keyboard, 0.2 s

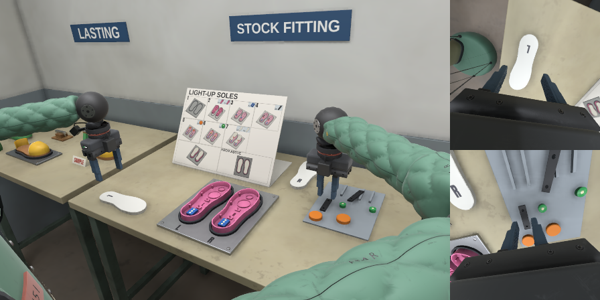R 247 524 790, 0 100 0, 82 1 -57, 27. L -401 460 898, 0 100 0, 50 0 87, 71. Base. Camera 574, -3 42 91, 100 8 0

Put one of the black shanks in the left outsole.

R> a1 f16
